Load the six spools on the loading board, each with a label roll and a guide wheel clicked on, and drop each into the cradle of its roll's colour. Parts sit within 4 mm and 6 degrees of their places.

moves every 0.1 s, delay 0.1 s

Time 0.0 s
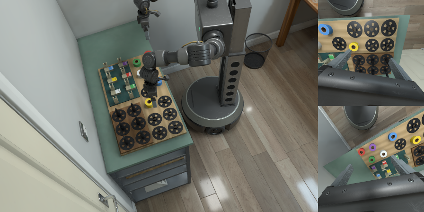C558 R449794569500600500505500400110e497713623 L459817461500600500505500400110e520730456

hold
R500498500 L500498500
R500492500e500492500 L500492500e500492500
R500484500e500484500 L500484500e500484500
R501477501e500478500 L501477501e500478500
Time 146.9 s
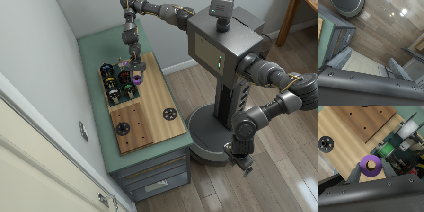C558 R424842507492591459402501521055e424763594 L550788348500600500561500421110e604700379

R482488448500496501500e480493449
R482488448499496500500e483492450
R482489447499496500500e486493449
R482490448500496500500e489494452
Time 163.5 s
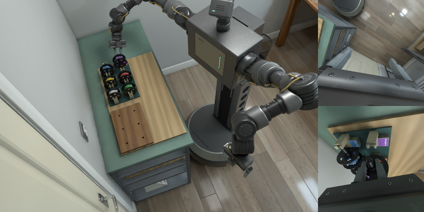C558 R390850567493584445591527530026e448762626 L550788348500600500561500421110e604700379

R500506500
hold
hold
hold
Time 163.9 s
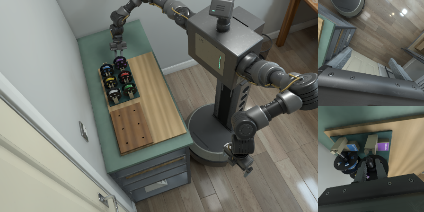C558 R390853567493584446591528530026e448763625 L550788348500600500561500421110e604700379

R501505500
R501510500499500500500
R501512500
R500510500
R500508499
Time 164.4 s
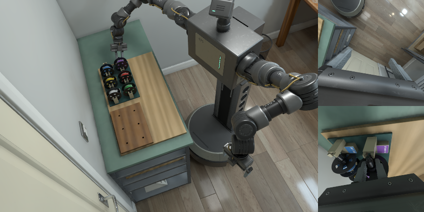C558 R390856567493583445591528530026e447764625 L550788348500600500561500421110e604700379

R501508500
R501505500
R500502500
hold
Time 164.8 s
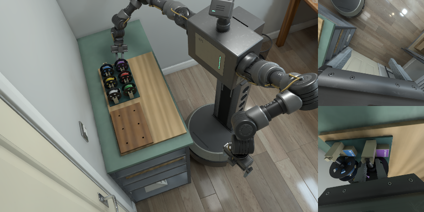C558 R390859567493583445591528530026e446765624 L550788348500600500561500421110e604700379

hold
hold
R500499500500500500515
hold
hold
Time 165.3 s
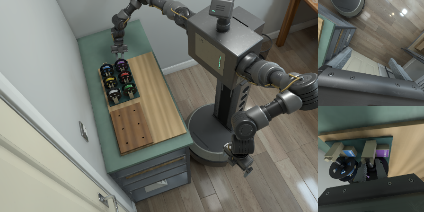C558 R390859567493583445591528530033e446765624 L550788348500600500561500421110e604700379

hold
hold
hold
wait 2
R501491506
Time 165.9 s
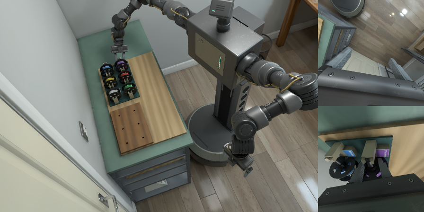C558 R390859567493583445591528530041e446765624 L550788348500600500561500421110e604700379

R502482512
R505471518
R509464521500500500513e520484515
R516459521e527482519
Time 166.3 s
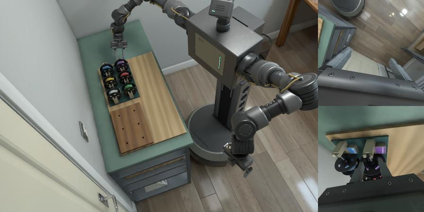C558 R392849574493583445591528530043e452760629 L550788348500600500561500421110e604700379

R523457518500500499522
R527456516
R527459514500499500505
R522467511
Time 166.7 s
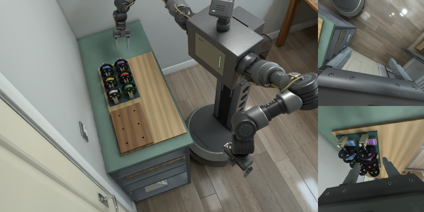C558 R402831580493583445591528530070e465751637 L551788348500600500561500421110e604700379

R515476508
R507488504
hold
hold
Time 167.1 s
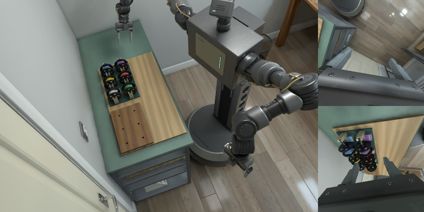C558 R406825583493583445591528531070e470748639 L551788348500600500561500421110e604700379

hold
hold
R501499500
hold
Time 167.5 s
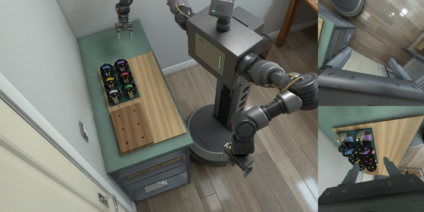C558 R406825583493583445591528531070e470748639 L551788348500600500561500421110e604700379

hold
hold
hold
hold
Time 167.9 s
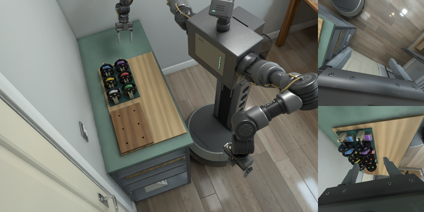C558 R406825583493583445591528531070e470748639 L550788348500600500561500421110e604700379

hold
hold
hold
hold
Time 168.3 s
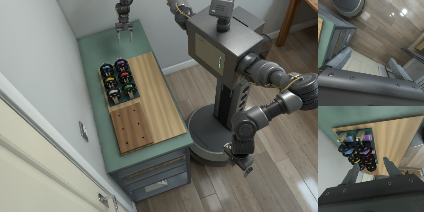C558 R406825583493583445591528531070e470748639 L551788348500600500561500421110e604700379

done
